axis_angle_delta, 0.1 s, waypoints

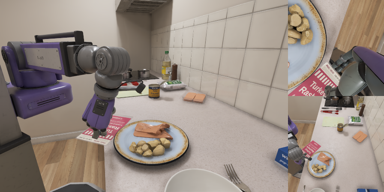R 26 -415 76, 54 49 -68, -76 -6 -65, 43, tips 15 17 122, 23 75 123, 6 75 123, -9 32 78, -19 32 71. Camera -294 -743 324, 82 47 -32, 49 -87 -1

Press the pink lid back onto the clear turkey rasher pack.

position: -2.3 1.5 -1.5; rotation: 0.05 -0.97 -0.24 12.8; gripper: 3.6; thumb: 0.0 0.3 -0.1; index: 0.0 -0.4 -0.1; middle: 0.0 -0.3 0.0; ring: 0.0 0.0 0.0; little: 0.1 0.0 0.0
